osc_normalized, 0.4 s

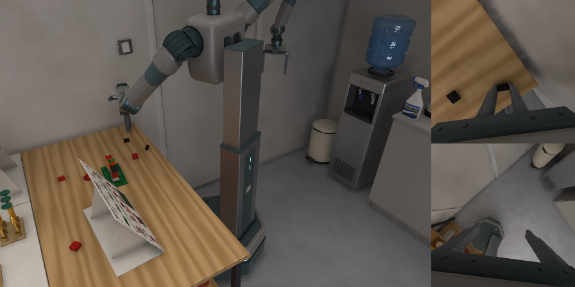R -42 -539 326, 0 0 -100, -95 -31 0, 128. L 635 102 20, -1 0 -100, 59 -81 0, 31. Base. Camera -821 1315 1030, 46 -71 -53, -84 -55 0

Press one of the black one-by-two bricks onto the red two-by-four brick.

[0.000, 0.000, 0.000, 0.000, 0.000, 0.000, -1.00, -0.017, 0.018, 0.120, 0.003, 0.004, -0.007, 1.00, 0.000, 0.000, 0.000]
